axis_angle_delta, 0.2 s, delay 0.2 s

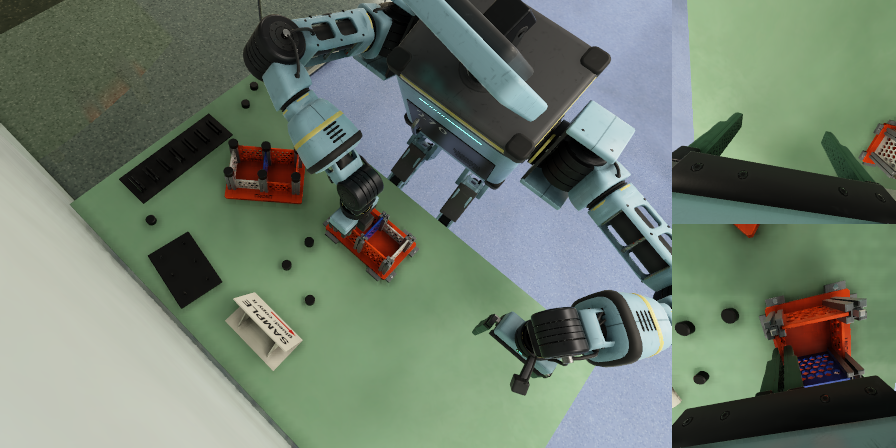R 423 -31 66, 0 0 -100, -100 0 0, 3. L 439 385 152, 0 0 -100, 0 -100 0, 110. Base. Camera 799 163 1028, -34 -21 -91, -67 74 8

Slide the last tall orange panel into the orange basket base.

right position: 0.0 0.0 -0.1; rotation: 0.83 -0.49 -0.26 0.1; gripper: 3.8
left position: 0.0 0.0 0.0
base: 0.0 0.0 0.0
